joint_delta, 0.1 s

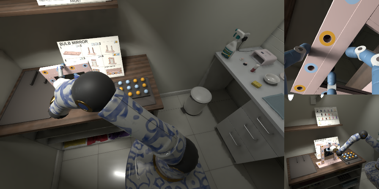R joints -57 44 5 95 -114 65 -38, 552 458 269, 99 9 -12, -12 1 -99, 66, tips 0 -49 147, 32 19 145, -32 19 146. Torso joints 582. Base. Head -10 55. Camera 10 139 755, 56 -10 -82, -17 -99 0

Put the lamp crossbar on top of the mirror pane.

R502501500498502496498521t500502499i516508501m484508500 B500500500 E500500
